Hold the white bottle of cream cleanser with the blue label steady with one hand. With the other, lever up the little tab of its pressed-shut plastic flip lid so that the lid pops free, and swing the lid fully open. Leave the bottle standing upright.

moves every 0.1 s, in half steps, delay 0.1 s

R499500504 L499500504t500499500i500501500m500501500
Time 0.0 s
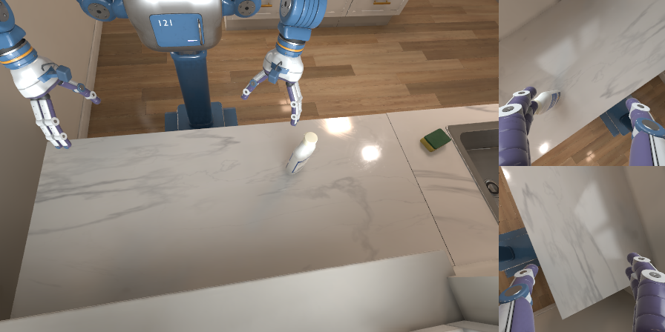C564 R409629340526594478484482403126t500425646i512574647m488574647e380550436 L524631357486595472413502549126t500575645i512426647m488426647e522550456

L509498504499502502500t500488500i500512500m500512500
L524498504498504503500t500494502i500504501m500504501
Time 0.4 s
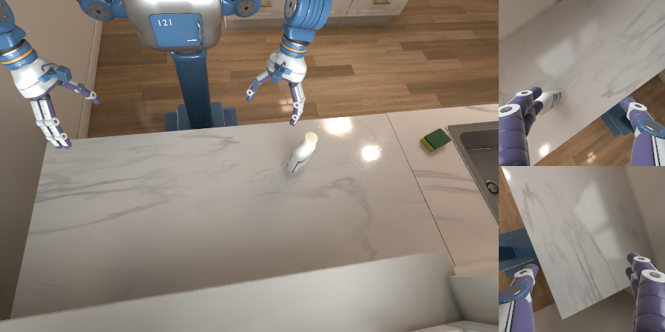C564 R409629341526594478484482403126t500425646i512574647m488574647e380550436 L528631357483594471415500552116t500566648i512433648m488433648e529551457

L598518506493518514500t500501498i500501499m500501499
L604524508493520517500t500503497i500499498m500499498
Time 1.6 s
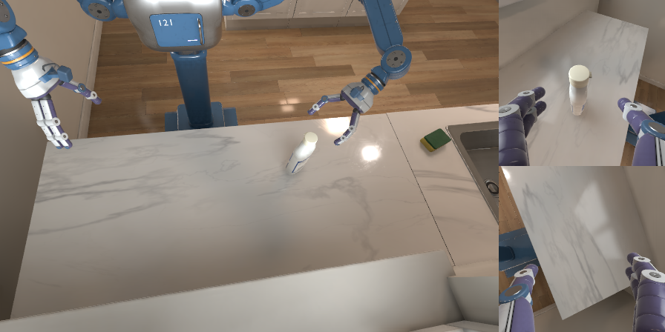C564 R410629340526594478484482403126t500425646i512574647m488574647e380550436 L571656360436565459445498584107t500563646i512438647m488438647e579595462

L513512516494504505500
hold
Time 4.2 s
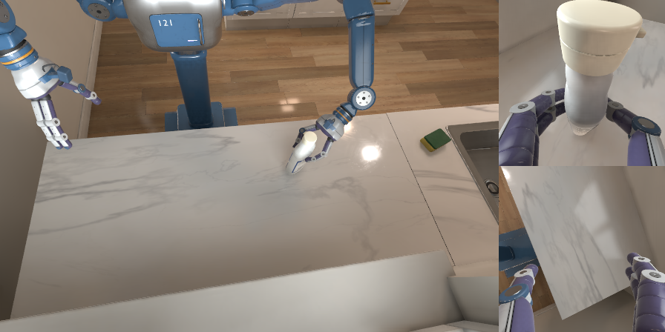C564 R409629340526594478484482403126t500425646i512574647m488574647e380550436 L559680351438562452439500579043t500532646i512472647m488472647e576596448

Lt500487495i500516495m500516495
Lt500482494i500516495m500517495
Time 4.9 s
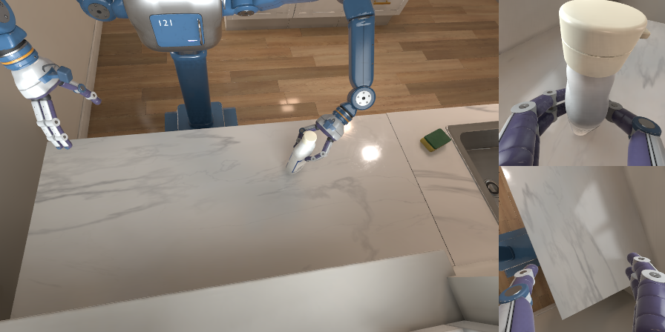C564 R409629340526594478484482403126t500425646i512574647m488574647e380550436 L559680351438562452439500579040t500532645i512475646m488475646e576596449

hold
hold
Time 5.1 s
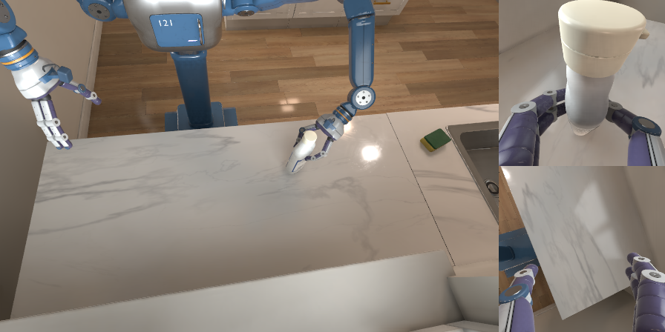C564 R410629340526594478484482403126t500425646i512574647m488574647e380550436 L559680352438562452439500579040t500532645i512475646m488475646e576596449

R507498505497496498500t500511500i500488500m500488500 L499476512
R521502502492488494500t500512500 L492460509
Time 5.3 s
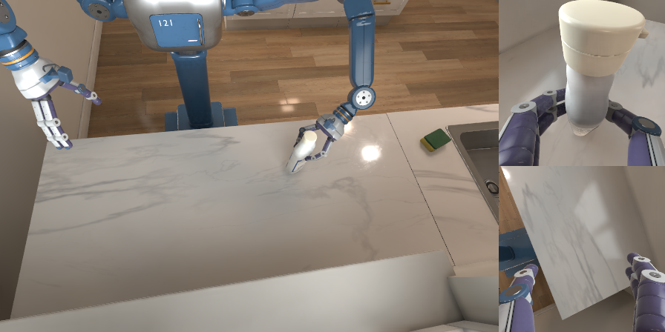C564 R410629340526594478484482403126t500426646i512573647m488573647e380550436 L559680351438562452439500579040t500532645i512475646m488475646e576596449

R542506495487480491500t500511499i500490499m500490499 L467454499
R560508490485472487500t500507499i500490499m500490499 L440456488t500481495i500516496
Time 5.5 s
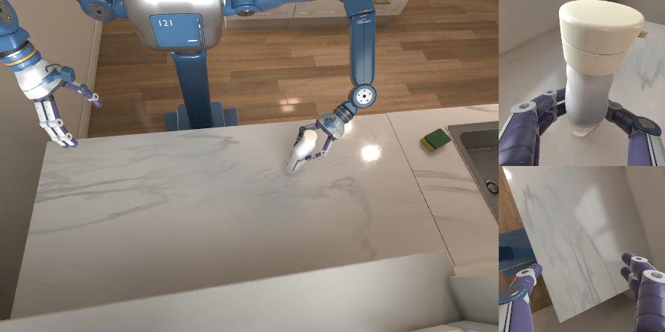C564 R413630340529593476489479403110t500436646i512562647m488562647e382550435 L558676351438563452439500579040t500532645i512475646m488475646e575593449

R576510484481468485500t500506500i500489500m500489500 L416470477
R583512481480468484500t500506500i500488500m500488500 L405486469
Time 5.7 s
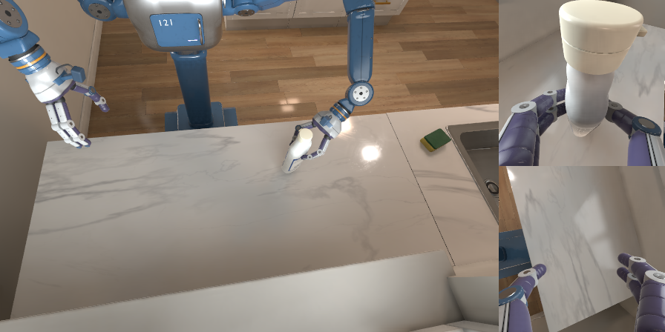C564 R421631338536590475498474404100t500440645i512557646m488557646e387550433 L550672348438563452439500579040t500532645i512476646m488475646e571588445

R576512484480468484500t500506500i500488500m500488500 L398494465
R566510489480466484500t500507500i500490500m500490500 L398494465t500482495i500515495m500515496
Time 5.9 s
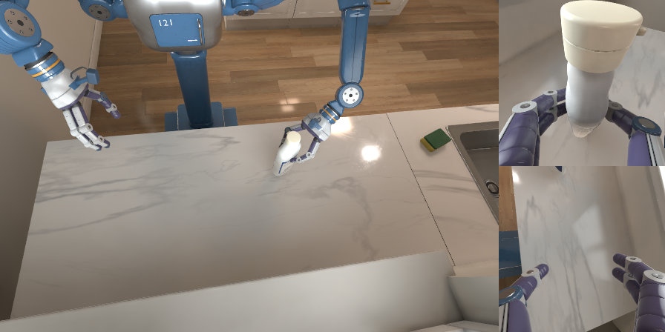C564 R430632335543586473507467406089t500444646i512550647m488550647e393550431 L540672343439563453439500579040t500532645i512476647m488476646e564583438

R556506492481466482500t500508500i500495500m500495500 L395494465497500501500
R548506494481466482500t500509500i500496500m500496500 L397492466
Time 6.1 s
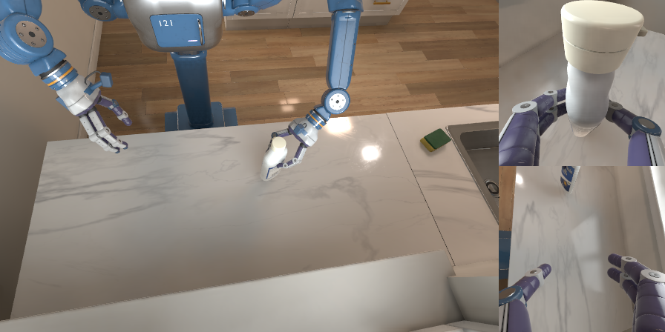C564 R437634334550582473517460410079t500448646i512544647m488544647e395551428 L529672339439563453439500579040t500532645i512476647m488476646e555579430

R549506492481466482500t500509500i500498500m500498500 L395494465t500483496i500514496m500514496
R550506490480466484500t500503500i500494500m500494500 L397492463
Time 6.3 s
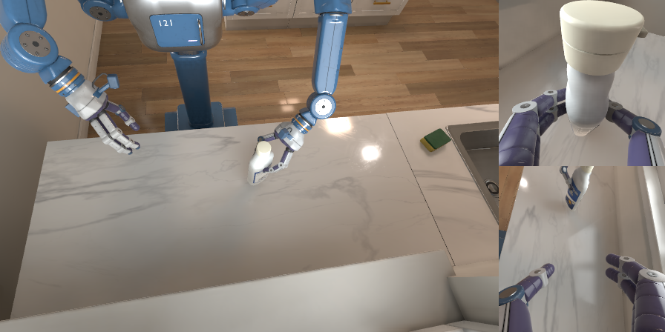C564 R442634333558577474525453415072t500453646i512542647m488542647e396553425 L518672334439563453439500579040t500532645i512476647m488476646e544576423

R554506491480466484500t500501500i500499500m500499500 L397494463t500484496i500513496
R554506491480466484500t500505500i500496500m500496500 L398492462t500483496m500513496
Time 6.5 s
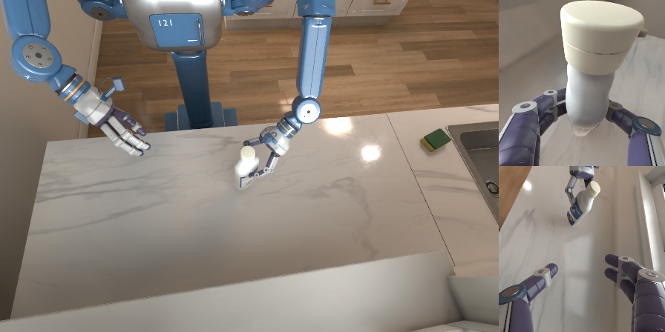C564 R447635331565573477532446422067t500456646i512539647m488539647e399555421 L508672330439563453439500579040t500533645i512476647m488476646e533575418

R559508492481466482500t500502500i500502500m500502500 L397492463
R560508490481466482500 L402492467
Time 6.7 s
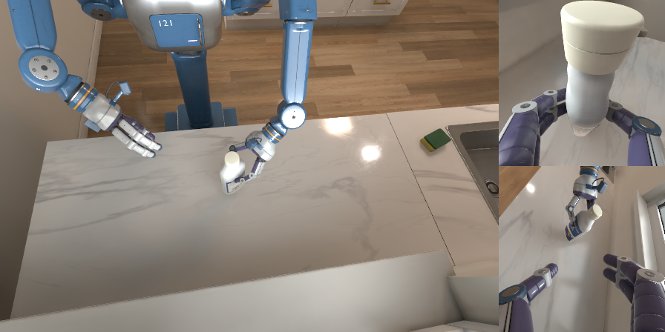C564 R453636329571567480538439430064t500458646i512539647m488539647e401557416 L498672325439563452439500579040t500533645i512476647m488476646e522575413

R562508491481466482500 L422492476
R559506492481468485500 L450492488
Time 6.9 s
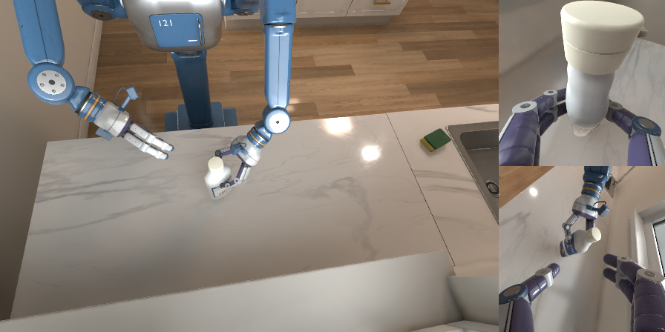C564 R460637328577562485542433439065t500458646i512540647m488540647e404561411 L488672322439563452439500579040t500533645i512476647m488476646e513576411

R549506495485474487500 L475492498
R533502501490484490500 L494492505
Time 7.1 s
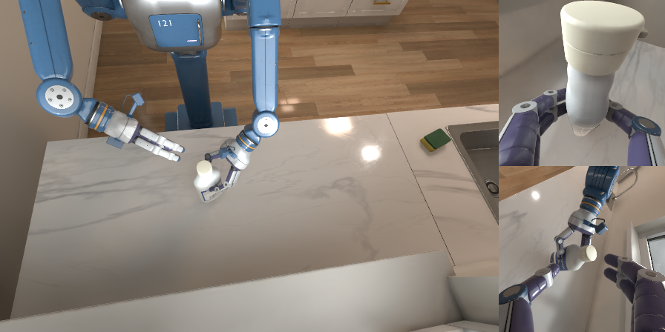C564 R466638326581557490545427449066t500458646i512541647m488541647e407564407 L483672320439563452439500579040t500533645i512476647m488476646e510576410

R517498504495492494500
hold
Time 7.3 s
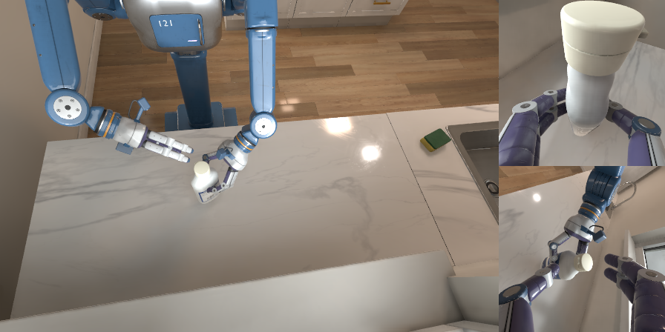C564 R469639326583555492546425453066t500458646i512541647m488541647e408566406 L483672320439563452439500579040t500533645i512476647m488476646e510576410

hold
hold
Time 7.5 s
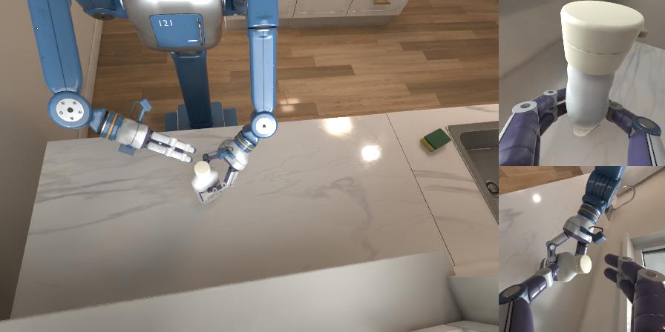C564 R469639326584554493545424453066t500458646i512541647m488541647e408566406 L483672320439563452439500579040t500533645i512476647m488476646e510576410

hold
Lt500484496m500513497
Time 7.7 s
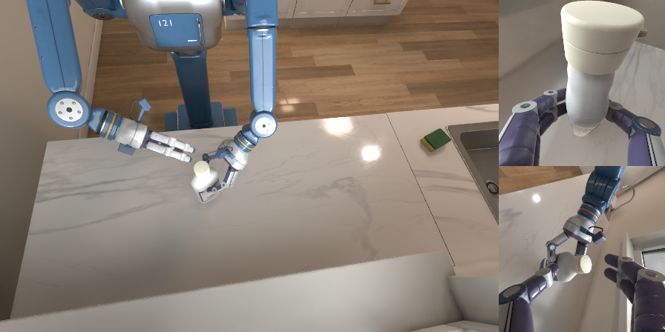C564 R469639326584554493545424453066t500458646i512541647m488541647e408566406 L483672320439563452439500579040t500533645i512476647m488476646e510576410

R500496510
R499494512
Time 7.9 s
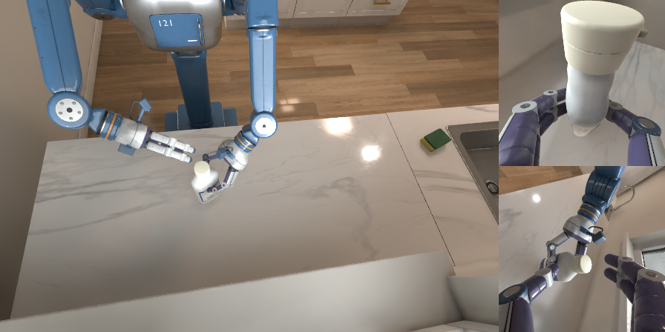C564 R469639326584554493545424453066t500458646i512541647m488541647e408566406 L483672320439563452439500579040t500533645i512476647m488476647e510576410

hold
hold
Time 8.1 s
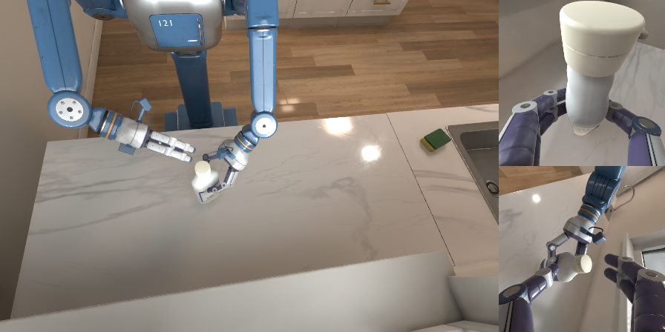C564 R469638326584554493545424453066t500458646i512541647m488541647e408565406 L483672320439563452439500579040t500533645i512476647m488476647e510576410

Lt500485496i500512496m500512496
hold
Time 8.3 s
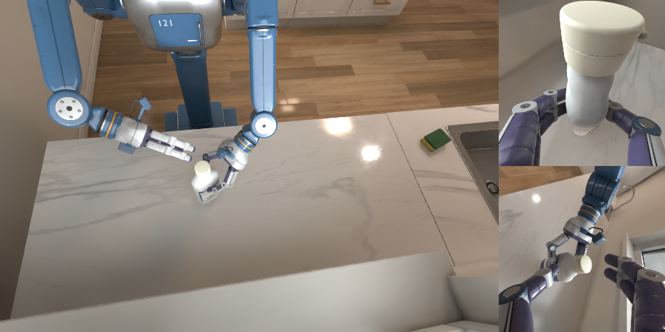C564 R469638326584554493545424453066t500458646i512541647m488541647e408565406 L483672320439563452439500579040t500533645i512476647m488476647e510576410

R504498505
R519504501
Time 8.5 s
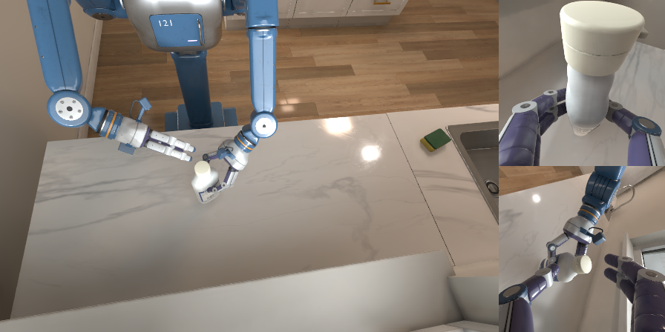C564 R469638326584554493545424453066t500458646i512541647m488541647e408566406 L483672320439563452439500579040t500533645i512476647m488476647e510576410

R533512494
R546516490
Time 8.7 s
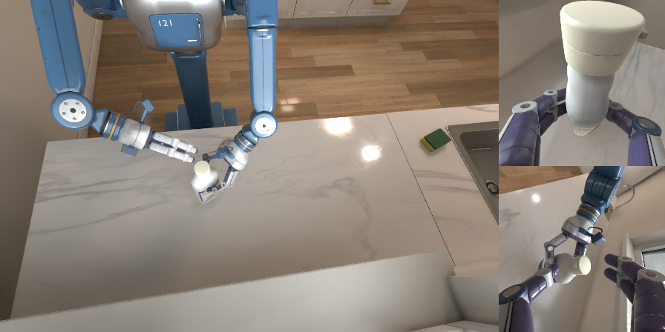C564 R472640325584555493545424453066t500458646i512541647m488541647e411567405 L483671320439563452439500579040t500533645i512476647m488476647e510576410

R547512488
R535506488
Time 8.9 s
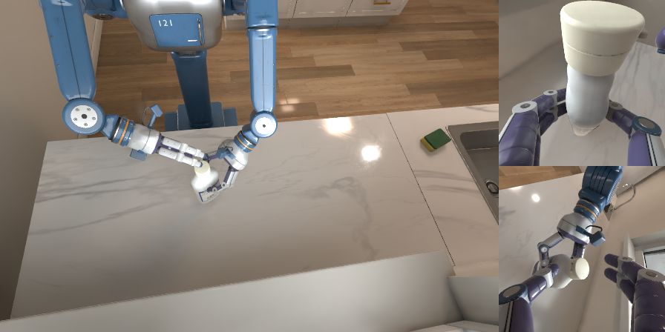C564 R478642323583555493546424453066t500458646i512541647m488541647e415570403 L484672320439563452439500579040t500533645i512476647m488476647e510576410

R521500487
R511496491
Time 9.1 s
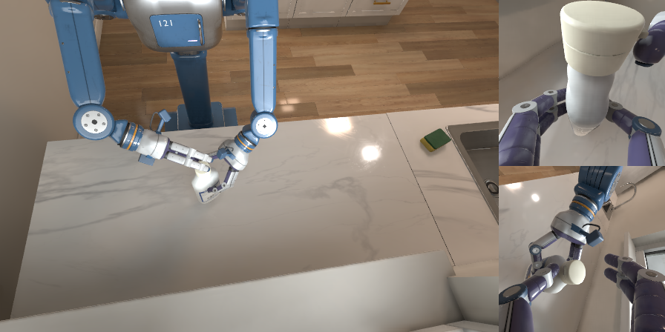C564 R480642320583555493546424453066t500458646i512541647m488541647e416572402 L484672320439563452439500579040t500533645i512476647m488476647e510576410

R509494494
R507490500
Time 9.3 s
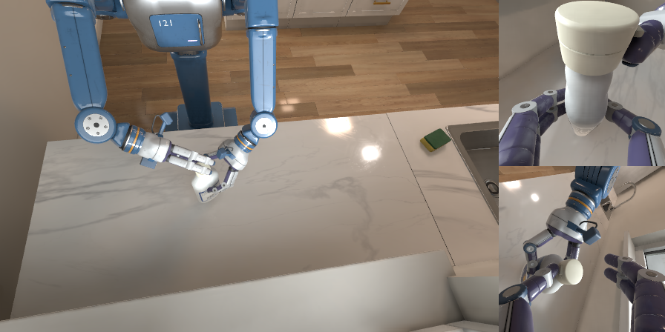C564 R481642319583555493545424453067t500457646i512541647m488541647e417573401 L483672320439563452439500579040t500532645i512475647m488475647e510576410

R505486503t500501500 Li500514496m500513496
R504480505t500502500
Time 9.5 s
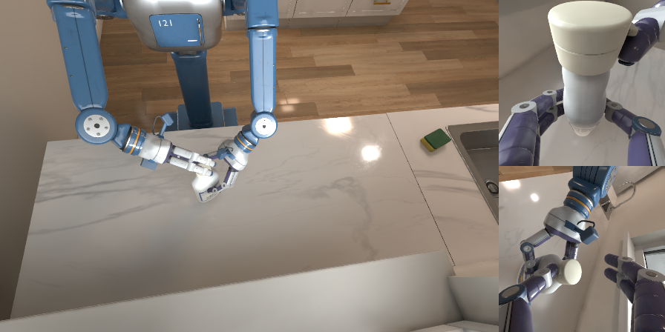C564 R482641318583555493545424453069t500455646i512541647m488541647e417573401 L484672320438563452439500579040t500532645i512475647m488475647e510576410

R502476504 Lt500484496i500516495m500515495
R503474502t500505500
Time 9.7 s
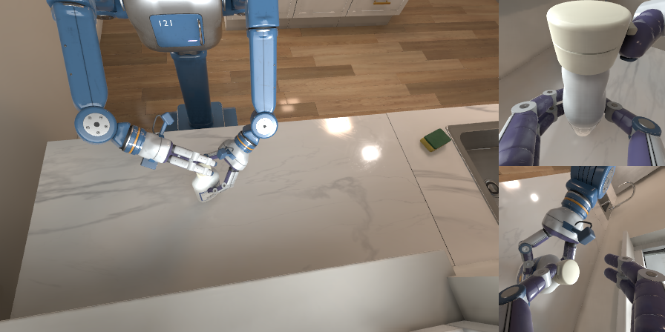C564 R482640318583555493545424453070t500454646i512541647m488541647e417573401 L484671320438562452439500579040t500532645i512475647m488475647e511576410

R506468502
R509460497t500508499
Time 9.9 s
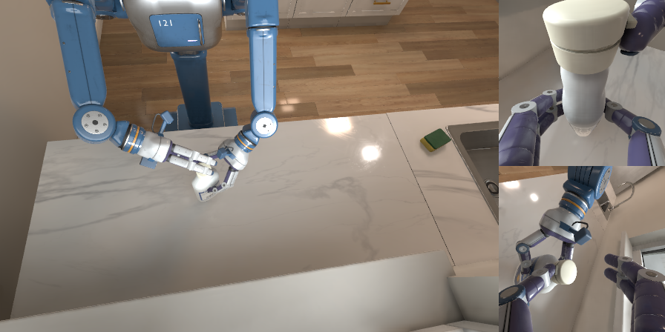C564 R482637317584555493545424453070t500454646i512541647m488541647e417573401 L483671320438563452439499579040t500532645i512474647m488475647e511576410

R516460491t500508499
R520470485t500502500
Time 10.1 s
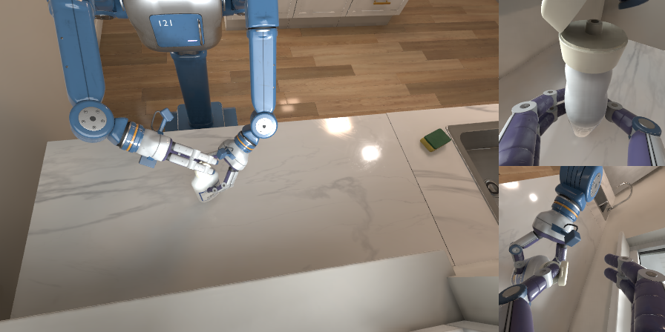C564 R484633316583555493545424453064t500460645i512541647m488541647e417573401 L483672320438563452439500579040t500532645i512475647m488476646e510576410

R523478480t500498500
R525490478
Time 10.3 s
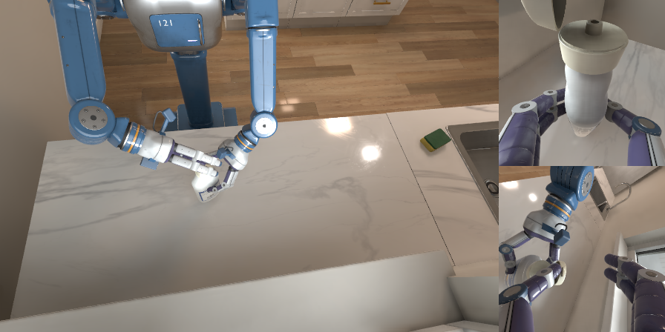C564 R486631312583555493546424453064t500460645i512541647m488541647e418576398 L483672320439563452439500579040t500532645i512475647m488476646e510576410

R522506481500498500500t500498500 Lt500484496i500514495m500514496
R518518488502500501500
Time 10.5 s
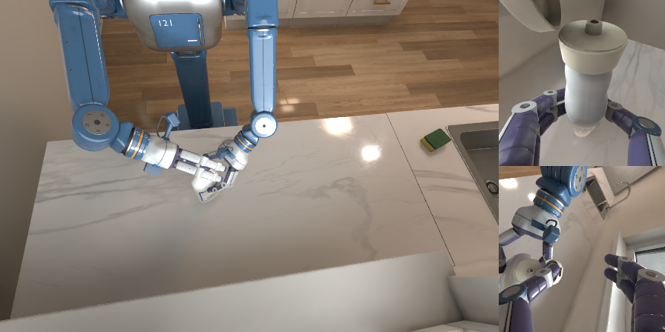C564 R489631309583555493546425453066t500458645i512541647m488541647e419581395 L483672320439563452439500579040t500532645i512475647m488476646e510576410

R513520495503500499500
R509516501
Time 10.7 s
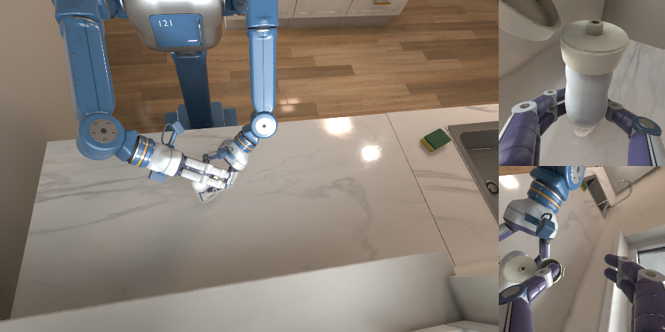C564 R491633307583555494546425453066t500458645i512541647m488541647e419585393 L483672320439563452439500579040t500532645i512476646m488476646e510576410

R503518509
R499516516
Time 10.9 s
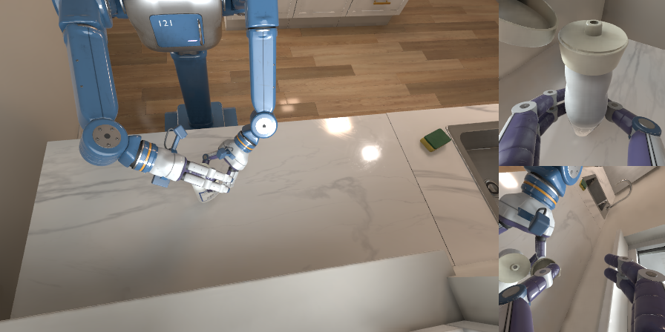C564 R492634305583555494546425453066t500458645i512541647m488541647e420586391 L483672320439563452439500579040t500532645i512475646m488476647e510576410

R496512519
R493500524
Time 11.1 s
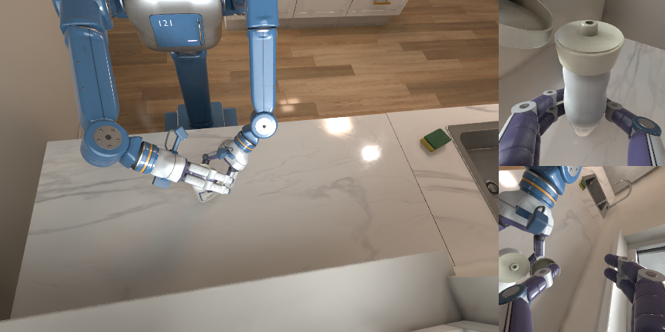C564 R492633305583555493546424454066t500458645i512541647m488541647e420587391 L483672320438563452439500579040t500532645i512475646m488476647e510576410

R485486526
R467476524
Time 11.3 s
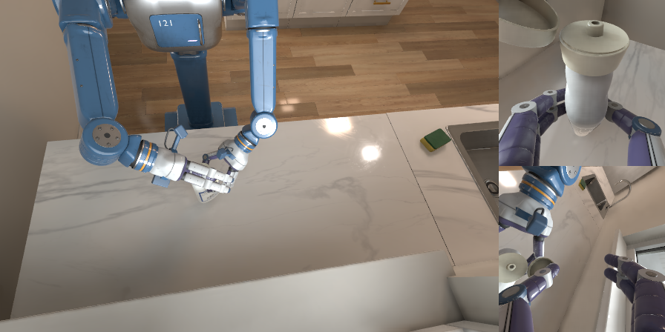C564 R491631306584555493546424454066t500458645i512541647m488541647e419585392 L483672320438563452439500579040t500532645i512476646m488476647e510576410

R452476521
R458490520
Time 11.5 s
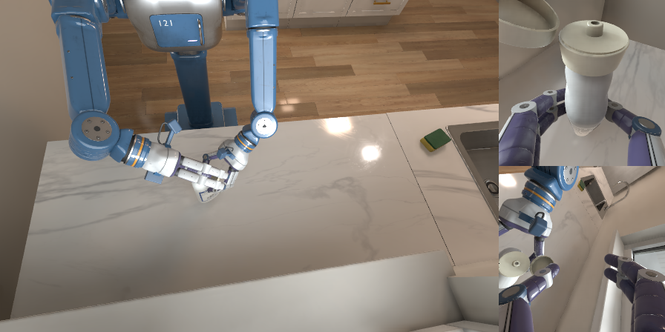C564 R487627306584554493546424454066t500458645i512541647m488541647e417582393 L484672320439563452439500579040t500532645i512476646m488476647e510576410

R472500517
hold
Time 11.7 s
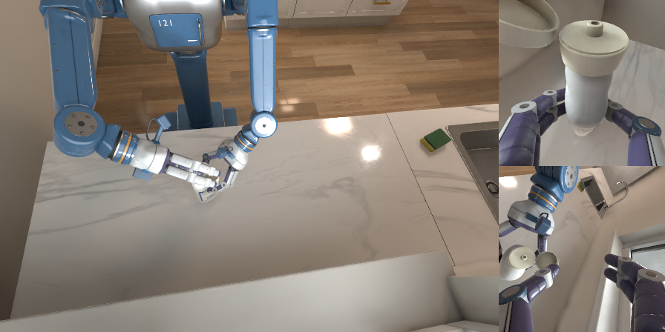C564 R484625306584554493546424454066t500458645i512541647m488541647e415581393 L483672320439563452439500579040t500532645i512476646m488476647e510576410

hold
hold
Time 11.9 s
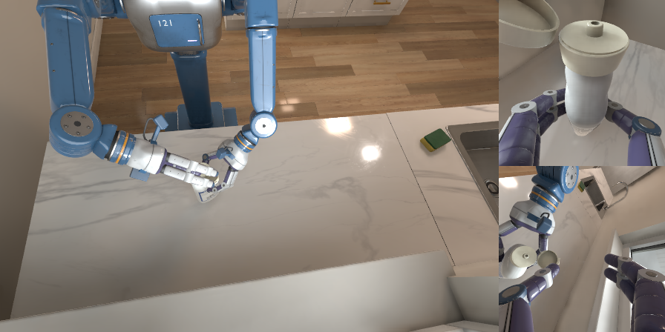C564 R484625305583555493546424454066t500458645i512541647m488541647e415581393 L483672320439563452439500579040t500532645i512476646m488476647e510576410

hold
hold
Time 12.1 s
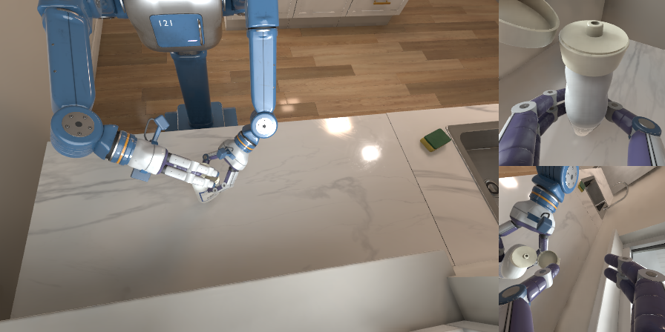C564 R484625306583555493546424454066t500458645i512541647m488541647e415581393 L484672320439563452439500579040t500532645i512476646m488476647e510576410

hold
hold
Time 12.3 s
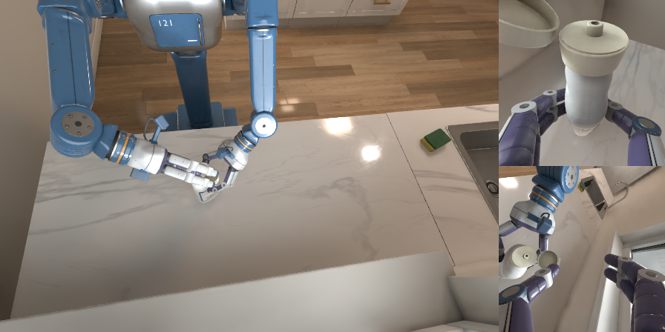C564 R484625306583555493546424454066t500458645i512541647m488541647e415581393 L483672320439563452439500579040t500532645i512476646m488476647e510576410

R495514518
hold
R494512520
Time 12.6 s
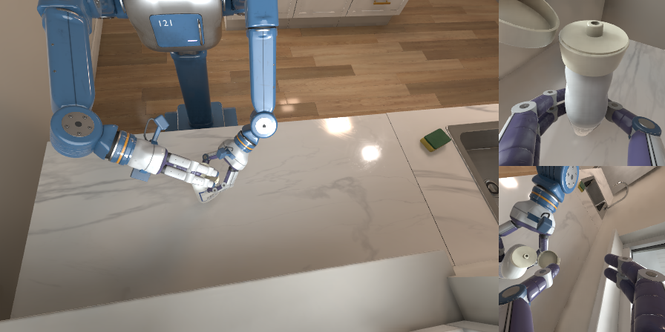C564 R484626305583555493546424453066t500458645i512541647m488541647e415581393 L483672320439563452439500579040t500532645i512476646m488476647e510576410

hold
hold
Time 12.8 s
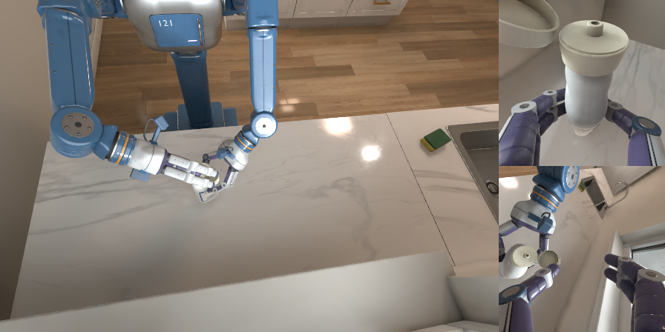C564 R484626306583555493546424453066t500458645i512541647m488541647e415581393 L483672320439563452439500579040t500532645i512476646m488476647e510576410

R486508517 L509494511
R469504517503500499500 L525494517
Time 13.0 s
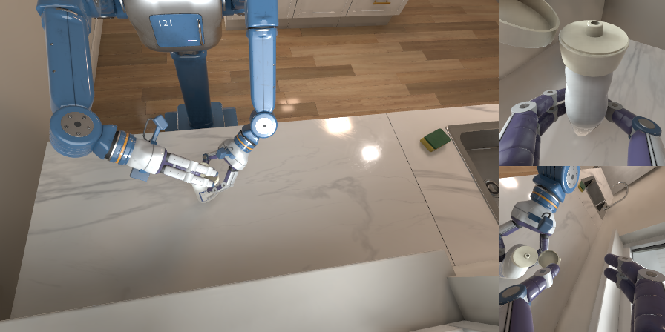C564 R484625306583555493546424453066t500458645i512541647m488541647e414581393 L483672320439563452439500579040t500532645i512476646m488476647e511576410

R442500514 L551494528
R419494513502500501500 L579494540
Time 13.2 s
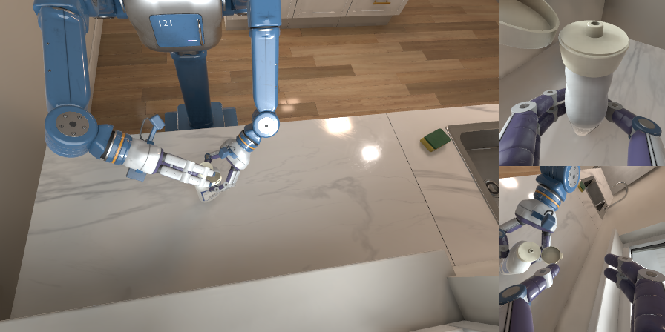C564 R480625305584554493545424454066t500458645i512541647m488541647e411579394 L487672321439563452439500579040t500532645i512476646m488476647e516575412

R403492511 L600494549
R402492513 L608496552502500501500
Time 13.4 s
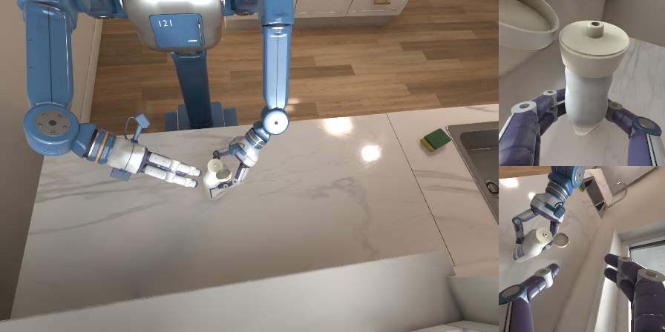C564 R471623305584554493545424454066t500458645i512541647m488541647e405577394 L496672325438562452439500579040t500532645i512476646m488476647e527575415

R413494514 L610496551
R435498514 L612496549
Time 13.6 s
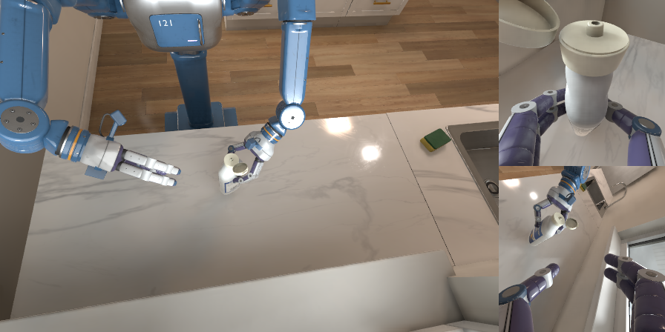C564 R461621305584554493546424454066t500458645i512541647m488541647e400576394 L507672330438562452439499579040t500532645i512476646m488476647e539576420

R462502513 L610496551
R484504513 L612494552
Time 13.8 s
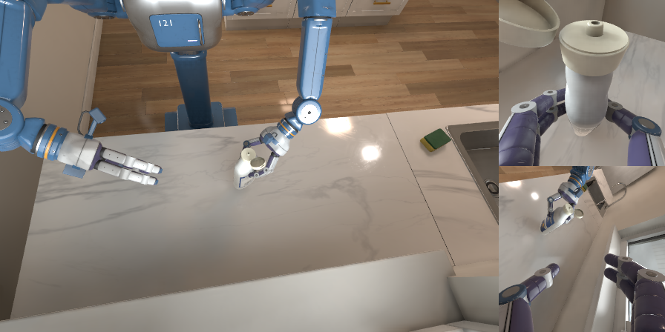C564 R455620304584554493546424454066t500458645i512541647m488541647e397576394 L518672334438562452439499579040t500532645i512476646m488476647e550578427

L615494552503498499500
L615494554
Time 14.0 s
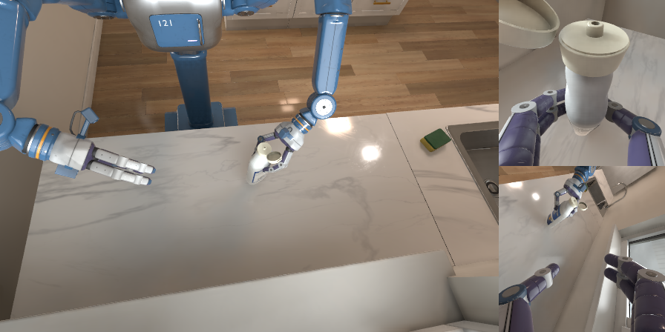C564 R454620304583555493546424454066t500458645i512541647m488541647e396576394 L529672339437562452439500579040t500532645i512476646m488476647e560582435

L616496557
L613494558504500498500
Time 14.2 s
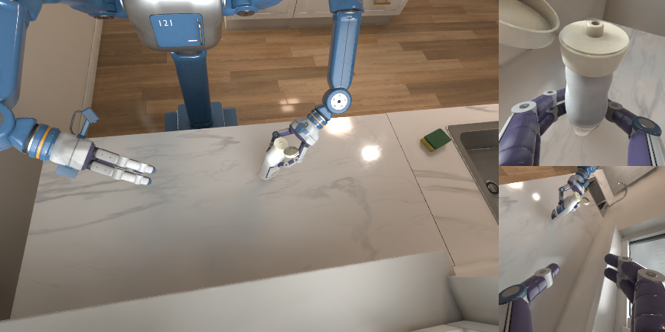C564 R454621305583555493546424454066t500458645i512541647m488541647e397576394 L541672344437562452439499579040t500532645i512476646m488476647e569587443

L598504552
L571522541
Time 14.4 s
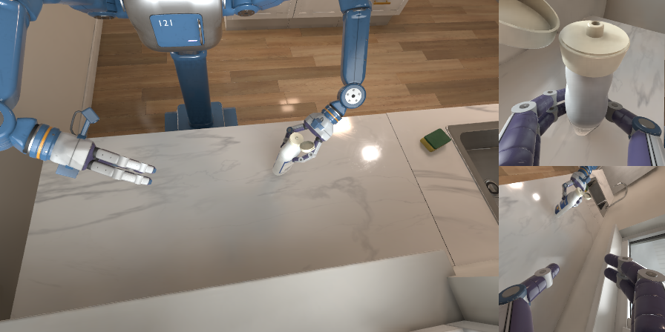C564 R454621305583555493546424453066t500458645i512541647m488541647e397576394 L552672348437562453439499579040t500532645i512476646m488476647e574592448

L543530529
R496504509501502498500 L521528519503498499500
